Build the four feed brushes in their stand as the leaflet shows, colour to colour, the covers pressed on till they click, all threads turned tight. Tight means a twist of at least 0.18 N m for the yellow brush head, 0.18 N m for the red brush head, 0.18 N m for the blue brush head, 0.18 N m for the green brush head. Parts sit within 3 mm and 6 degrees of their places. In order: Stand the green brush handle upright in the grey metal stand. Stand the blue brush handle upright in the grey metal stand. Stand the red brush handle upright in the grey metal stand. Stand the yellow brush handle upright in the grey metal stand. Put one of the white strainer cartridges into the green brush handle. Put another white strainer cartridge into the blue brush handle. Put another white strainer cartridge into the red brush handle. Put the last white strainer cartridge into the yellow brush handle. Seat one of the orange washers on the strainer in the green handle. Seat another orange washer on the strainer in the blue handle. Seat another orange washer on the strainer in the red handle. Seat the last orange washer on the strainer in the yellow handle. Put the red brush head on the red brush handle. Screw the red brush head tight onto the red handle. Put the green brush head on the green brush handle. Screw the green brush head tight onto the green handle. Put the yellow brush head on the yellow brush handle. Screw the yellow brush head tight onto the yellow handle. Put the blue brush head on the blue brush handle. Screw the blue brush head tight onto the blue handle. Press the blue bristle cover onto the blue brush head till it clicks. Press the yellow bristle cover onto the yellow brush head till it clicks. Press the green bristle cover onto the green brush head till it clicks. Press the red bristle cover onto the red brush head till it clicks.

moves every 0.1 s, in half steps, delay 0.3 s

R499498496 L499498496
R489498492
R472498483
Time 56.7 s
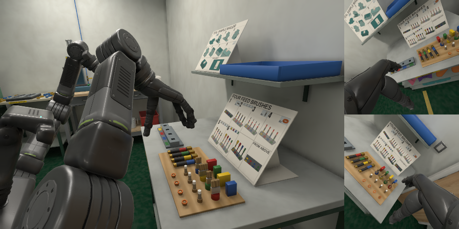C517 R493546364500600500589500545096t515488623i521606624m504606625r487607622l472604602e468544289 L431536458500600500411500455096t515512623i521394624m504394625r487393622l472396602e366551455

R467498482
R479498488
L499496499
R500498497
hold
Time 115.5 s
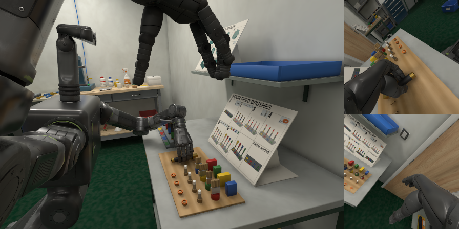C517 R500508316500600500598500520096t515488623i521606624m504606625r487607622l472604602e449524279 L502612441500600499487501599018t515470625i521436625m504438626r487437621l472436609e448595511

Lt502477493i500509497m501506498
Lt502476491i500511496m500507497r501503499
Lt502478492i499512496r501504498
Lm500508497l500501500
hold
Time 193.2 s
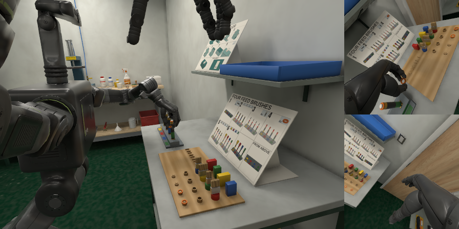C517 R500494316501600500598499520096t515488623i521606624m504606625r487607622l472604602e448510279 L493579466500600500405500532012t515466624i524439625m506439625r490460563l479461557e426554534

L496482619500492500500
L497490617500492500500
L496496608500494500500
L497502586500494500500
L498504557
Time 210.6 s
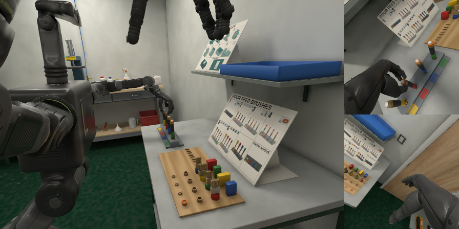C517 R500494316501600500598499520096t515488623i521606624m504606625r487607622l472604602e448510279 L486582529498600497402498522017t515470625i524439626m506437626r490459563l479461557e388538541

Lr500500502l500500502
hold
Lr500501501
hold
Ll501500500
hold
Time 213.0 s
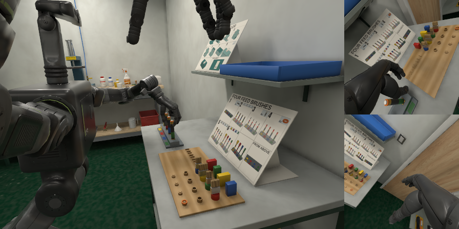C517 R500494316501600500598499520096t515488623i521606624m504606625r487607622l472604602e449510279 L493579464498600499405498533026t515474625i523432625m506432625r490460566l479461560e425552535

L509530383500506500500e588530418
L509528385500506500500
L509528385500506500500
L509528385500506497500
L509528385499506499500
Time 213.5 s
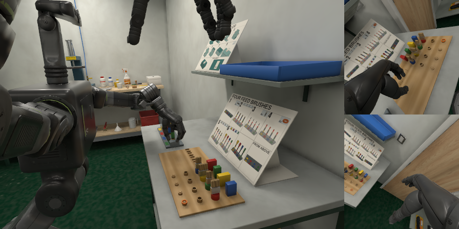C517 R500494316501600500598499520096t515488623i521606624m504606625r487607622l472604602e449510279 L496586434498600500407498537026t515474625i523432625m506432625r490460566l479461560e448560518

L507528384499506499500
L507530384499504499500
L509528383500506497500e537510394
L509530383e531506394
L510528384500506497500
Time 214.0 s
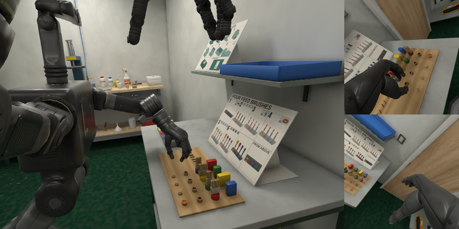C517 R500494316501600500598499520096t515488623i521606624m504606625r487607622l472604602e448510279 L499594406499600500409499542026t515474625i523432625m506432625r490460566l479461560e464566495

L507530390499506499500e520494399
L505532412e518474425
L504534439499502499500e518462450
L503524472e511472474
L501508493
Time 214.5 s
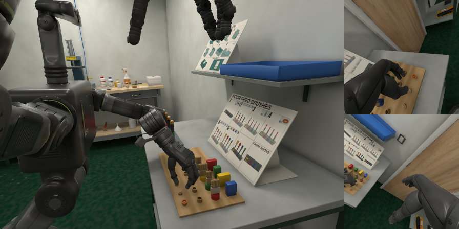C517 R500494316501600500598499520096t515488623i521606624m504606625r487607622l472604602e449510279 L501601377499600500411499546026t515474625i523432625m506432625r490460566l479461560e471567469

hold
hold
hold
hold
hold
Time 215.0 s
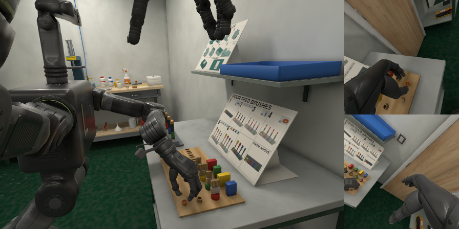C517 R500494316501600500598499520096t515488623i521606624m504606625r487607622l472604602e449510279 L502605372500600500411500546026t515474625i523432625m506432625r490460566l479461560e473562463

L497498503
hold
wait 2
L499518504500502500500
L499534504t500496499i500502500m500502500
L499538504t500493499i500504500m500504500
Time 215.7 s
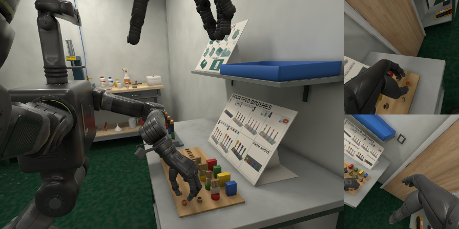C517 R500494316501600500598499520096t515488623i521606624m504606625r487607622l472604602e449510279 L502605372500600500411500546026t515474625i523432625m506432625r490460566l479461560e473562463

L499524501i500504500m500504500
L499512501i500504500m500504500
Lt500500501i500504500m500504500
Lt500503500i500504500m500504500
Li500505500m500504500
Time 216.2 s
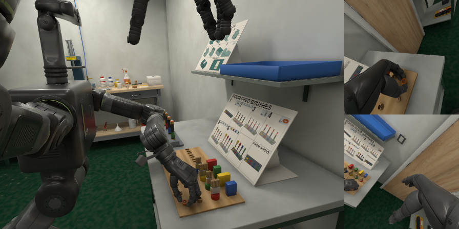C517 R500494316501600500598499520096t515488623i521606624m504606625r487607622l472604602e449510279 L502612372500600500412500547017t515468624i523436625m506436625r490460566l479461560e472566463

Lt500497499i500501499m500500499r500500499l500500499
Li500500499r500500498l500500498
hold
Lr500499498l500500498
Lm500501500
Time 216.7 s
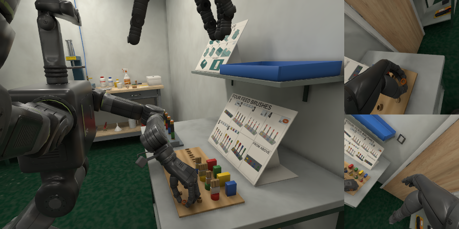C517 R500494316501600500598499520096t515488623i521606624m504606625r487607622l472604602e449510279 L502612372500600500412500547014t515469624i524439625m506439625r490460565l479461559e472566463

L500484503
L500462506r500500499
L499444521500498500500
L496440544
L492448574500496500500e502472564
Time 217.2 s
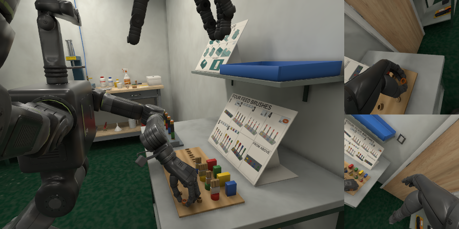C517 R500494316501600500598499520096t515488623i521606624m504606625r487607622l472604602e449510279 L502611372500600500412500547014t515467624i524438625m506439625r490459563l478461557e472566463

L488458598500496500500e494476589
L487464613500496500500e484482602
L487468619499496501500e474486606
L489468620499494501500e466482609
L487468619
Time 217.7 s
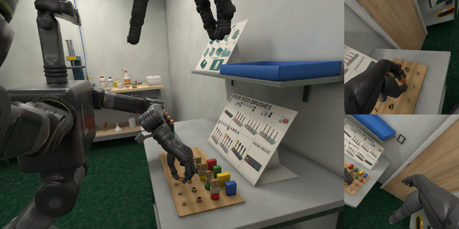C517 R500494316501600500598499520096t515488623i521606624m504606625r487607622l472604602e449510279 L500599387500600500411500545014t515467624i524438625m506439625r490459562l478461557e473560475

L487468619500496500500
L489468620500496500500
L487468619500494500500
L487468619501494501500
L487468619501494501500e418464593
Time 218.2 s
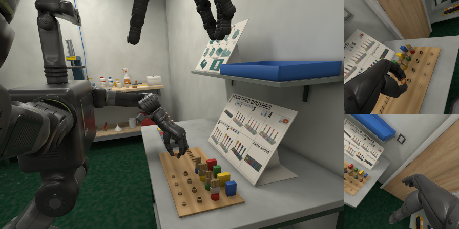C517 R500494316501600500598499520096t515488623i521606624m504606625r487607622l472604602e448510279 L497591416501600499409501541014t515467624i524438625m506439625r490459562l478461557e463556502

L489468618500496500500
L489468620499494501500
L487468619
L489468620500494500500
L490468619500494500500
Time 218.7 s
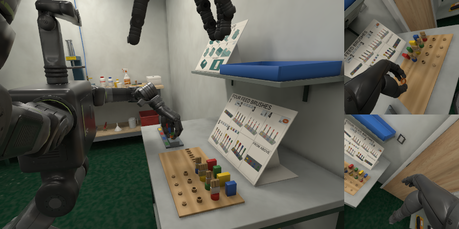C517 R500494316501600500598499520096t515488623i521606624m504606625r487607622l472604602e449510279 L494584445501600499407501537014t515467624i524438625m506439625r490459562l478461557e443549525

L489472620
L489474620499496501500
L487480622500496500500
L489484623500494500500
L489490623500494500500
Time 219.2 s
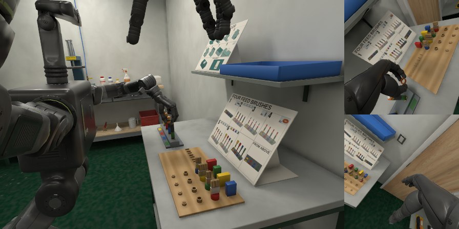C517 R500494316501600500598499520096t515488623i521606624m504606625r487607622l472604602e448510279 L491577474500600498406501533014t515467624i524438625m506439625r490459562l478461557e417543539

L489494620499494501500
L489496623500494500500
L489498623500494500500
L489498620
L489498623500496500500
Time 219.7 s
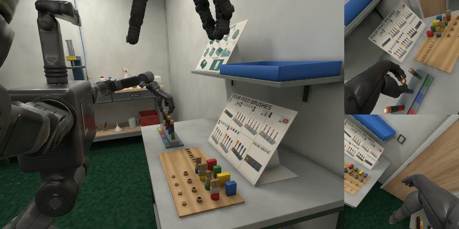C517 R500494316501600500598499520096t515488623i521606624m504606625r487607622l472604602e448510279 L487574503500600497404501529014t515467624i524438625m506439625r490459562l478461557e395538542

L489498623500494500500
L489498623500494500500
L490502610500496500500
L492504588500496500500
L495506557
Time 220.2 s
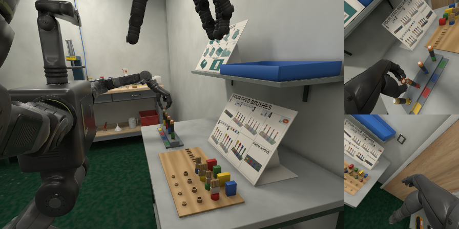C517 R500494316501600500598499520096t515488623i521606624m504606625r487607622l472604602e448510279 L484573533501600497403502525014t515467624i524438625m506439625r490459562l478461557e385535541

L499502527
hold
hold
hold
hold
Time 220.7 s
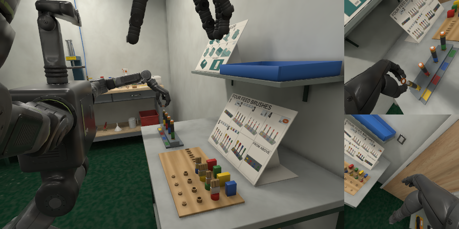C517 R500494317501600500598499520096t515488623i521606624m504606625r487607622l472604602e448510279 L482574549501600496403502523014t515467624i524438625m506439625r490459562l478461557e385535541

hold
L501500499
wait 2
L503506503484500504500
L503514506470500507500
L503520508460500509500
L503520508460500509500
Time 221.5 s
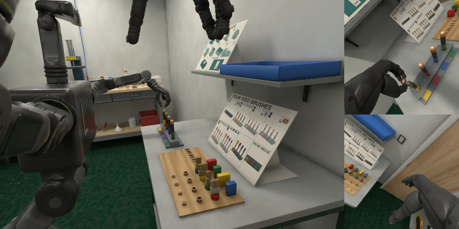C517 R500494316501600500598499520096t515488623i521606624m504606625r487607622l472604602e448510279 L482574549501600496403502522014t515467624i524438625m506439625r490459562l478461557e385535541

L503518508460500509500e544512504
L503518506463500509500
L501514504476500507500
L500512500
L500504494
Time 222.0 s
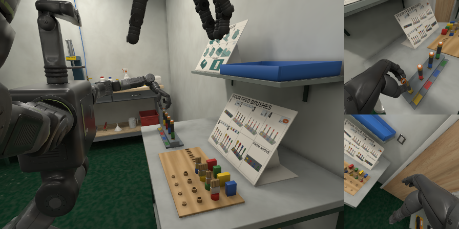C517 R500494317501600500598499520096t515488623i521606624m504606625r487607622l472604602e448510279 L483579550494593465402502522014t515467624i524438625m506439625r490459562l478461557e393539542

L498500490503500500500
L497498489516500496500
L498498490530500493500
L498498490538500490500
L499498493541500490500
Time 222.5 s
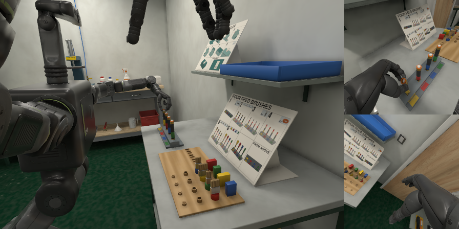C517 R500494316501600500598499520096t515488623i521606624m504606625r487607622l472604602e448510279 L482581549492591459402501522014t515467624i524438625m506439625r490459562l478461557e396540542

L499500493541500490500
L499500493538500490500
L500504497525500494500
L500506500511500497500
L501506501
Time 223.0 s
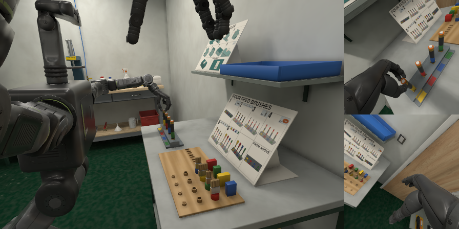C517 R500494316501600500598499520096t515488623i521606624m504606625r487607622l472604602e448510279 L482581548499599489403501522014t515467624i524438625m506439625r490459562l478461557e387537541

hold
hold
hold
Lt500499500
Lt500499500i500501500m500500501
Lt500501500i500499500m500499500
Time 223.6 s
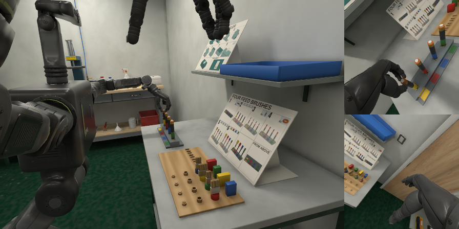C517 R500494316501600500598499520096t515488623i521606624m504606625r487607622l472604602e448510279 L482582549501600498403502523014t515467624i524438625m506439625r490459562l478461557e384535541

Lt500502500i500498500m500498500
Lt500503500i500497500m500497500
Lt500503500i500497500m500497500
Lt500503500m500497500r500500502l500500501
Li500498500l500500502
Lt500502500r500500502
Lm500499500r500500502l501500502
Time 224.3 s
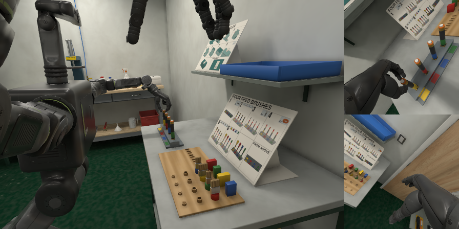C517 R500494316501600500598499520096t515488623i521606624m504606625r487607622l472604602e448510279 L482582549501600497403502523022t515471624i524435625m506435625r490459563l478461557e384536541

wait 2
L503474491
L505454480500504500500t500498500i500502500m500502500
L514450452501510499500t500497500i500501500m500501500
L522468421501516501500t501492498i499503499m500503499r500500498l500500498
L527486398501518501500t500499500i499500500m500501500r500501500l500501500
L530494389500520500500t500496499i500502500m500503499r500500499l500500499
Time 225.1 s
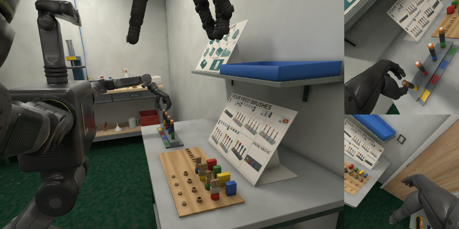C517 R500494317501600500598499520096t515488623i521606624m504606625r487607622l472604602e448510279 L483578547501600497403502523024t515473624i524434625m506434625r490459566l479461559e384535541

L530498384500522500500t500503501i500498501m500499501r500500501l500500501
L530498384500522500500t500496500i500501500m500502500r500500499l500499500
L530498384500522500500t500503501i500500501m500499501r500500501l500500501e555508501
L530500384500522500500e561508498
L531498385500522500500
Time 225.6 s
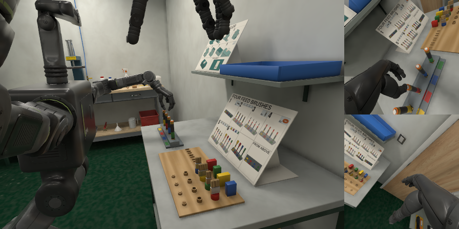C517 R500494316501600500598499520096t515488623i521606624m504606625r487607622l472604602e448510279 L489574524501600498407501538017t515468623i523436625m506436625r490460565l478461559e391537542

L530502387500522500500t500502500i500500499
L528504388500522500500l501500500
L528504385500522500500
L528508388500520500500
L528510385500522500500e589512469
